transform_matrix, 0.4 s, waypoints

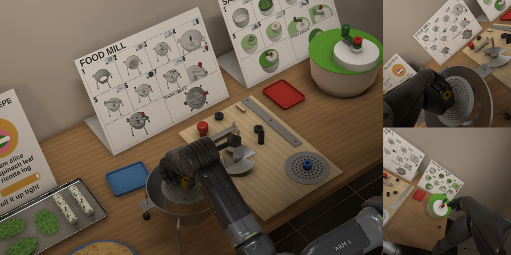R 436 -10 442, 0 0 -100, 100 0 0, 96, tips 15 -12 123, 21 106 124, 4 106 125, -13 107 122, -28 104 102. L 406 599 170, 2 0 -100, -100 -9 -2, 14, tips 16 -31 124, 21 -61 126, 4 -60 125, -12 -54 122, -28 -57 109. Base. Camera -566 945 1350, 67 -26 -70, -41 -91 -6
right matrix: -0.001 1.000 -0.001 0.436 1.000 0.001 -0.002 -0.010 -0.002 -0.001 -1.000 0.442; gripper: 0.096; thumb: 0.015 -0.012 0.123; index: 0.021 0.106 0.124; middle: 0.004 0.106 0.125; ring: -0.013 0.107 0.122; little: -0.028 0.104 0.102
left matrix: 0.091 -0.996 0.024 0.406 -0.996 -0.091 -0.003 0.599 0.005 -0.024 -1.000 0.170; gripper: 0.014; thumb: 0.016 -0.031 0.124; index: 0.021 -0.061 0.126; middle: 0.004 -0.060 0.125; ring: -0.012 -0.054 0.122; little: -0.028 -0.057 0.109
base: 0.000 0.000 0.000

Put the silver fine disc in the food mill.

right matrix: -0.001 1.000 0.000 0.436 1.000 0.001 -0.002 -0.010 -0.002 0.000 -1.000 0.442
left matrix: 0.091 -0.996 0.024 0.406 -0.996 -0.092 -0.003 0.599 0.005 -0.024 -1.000 0.112; gripper: 0.000; thumb: 0.016 -0.041 0.121; index: 0.020 -0.054 0.124; middle: 0.004 -0.056 0.124; ring: -0.012 -0.055 0.122
